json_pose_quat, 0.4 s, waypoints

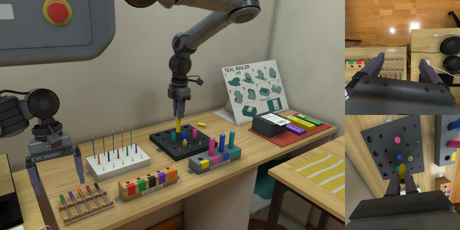R 305 -495 156, 0 0 -100, -99 -10 0, 18. L -12 -13 170, -24 -6 -97, 4 100 -7, 94. Base. Camera -661 -22 624, 83 -38 -40, -41 -91 2
{"right": {"position": [0.305, -0.495, 0.156], "rotation": [0.001, 0.743, -0.669, 0.000], "gripper": 0.018}, "left": {"position": [-0.012, -0.013, 0.170], "rotation": [0.119, -0.025, -0.992, 0.032], "gripper": 0.094}, "base": [0.000, 0.000, 0.000]}

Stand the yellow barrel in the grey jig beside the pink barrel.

{"right": {"position": [0.157, -0.502, 0.143], "rotation": [0.000, 0.875, -0.485, 0.000], "gripper": 0.012}, "left": {"position": [-0.011, -0.013, 0.170], "rotation": [0.118, -0.025, -0.992, 0.032]}}
